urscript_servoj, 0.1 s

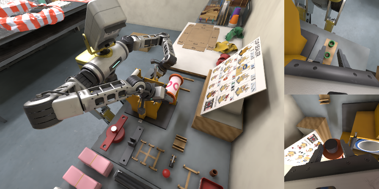R joints 137 49 -124 119 109 -40 146, 449 -93 240, 42 50 -76, -87 -1 -49, 56. L joints 75 57 -80 122 117 -101 -101, 248 192 87, -58 -10 -81, -18 98 1, 38. Torso joints 258. Base. Camera 565 -502 749, -34 58 -74, 89 46 -5
servoj([2.3928, 0.8475, -2.1562, 2.0831, 1.8942, -0.7040, 2.5447]) # right
rq_move(125) # right
servoj([1.3077, 0.9996, -1.3938, 2.1259, 2.0372, -1.7665, -1.7707]) # left
rq_move(168) # left
set_torso([0.258])
set_base([0.000, 0.000, 0.0000])

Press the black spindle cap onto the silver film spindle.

servoj([2.3907, 0.8507, -2.1549, 2.0826, 1.8962, -0.7039, 2.5388]) # right
rq_move(117) # right
servoj([1.3065, 1.0026, -1.3935, 2.1287, 2.0368, -1.7662, -1.7710]) # left
set_base([0.000, 0.000, -0.0003])
